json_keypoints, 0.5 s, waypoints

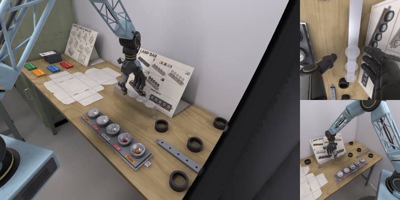R 725 -140 972, 1 -1 -100, 90 -44 1, 77, tips 0 -51 176, 30 48 179, 0 49 178, -30 49 178. Camera -55 -470 1487, 79 22 -58, 30 -95 4
{"arm": {"points": [723.3, -139.5, 1091.9, 681.1, -119.1, 971.3, 768.2, -161.3, 972.5], "thumb": [0.0, -51.3, 175.8], "index": [30.3, 48.0, 178.5], "middle": [0.0, 48.7, 178.2], "ring": [-30.3, 48.6, 178.1]}}

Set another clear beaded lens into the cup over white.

{"arm": {"points": [734.3, -142.7, 1075.1, 693.4, -122.9, 954.0, 780.0, -164.7, 956.2], "thumb": [0.0, -51.6, 175.8], "index": [30.3, 48.2, 178.5], "ring": [-30.3, 48.9, 178.2]}}
